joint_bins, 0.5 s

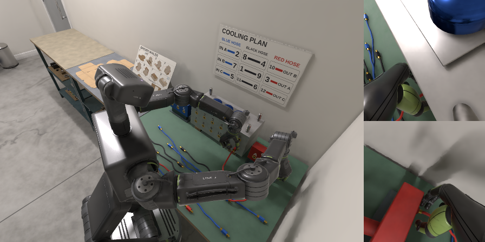R joints 101 28 -116 58 -88 81 -73, 626 -274 109, -5 33 -94, 21 -92 -33, 31, tips 15 24 124, 24 69 125, 6 70 125, -10 41 65, -21 39 60. L joints 91 -3 -96 58 -91 90 -5, 550 -66 97, 26 -46 -85, 31 -80 52, 30, tips 15 -24 124, 24 -69 125, 6 -70 125, -10 -40 66, -22 -39 59. Torso joints 441. Base. Camera -1 -513 922, 33 63 -70, 90 -45 2

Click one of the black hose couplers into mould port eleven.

168 157 116 219 123 155 220 82 128 128 128 128 128 128 128 128 128 128 127 129 128 128 128 142 143 135 181 150 160 224 81 128 128 128 128 128 128 128 128 128 128 128 128 128 128 128 128 128 128 128
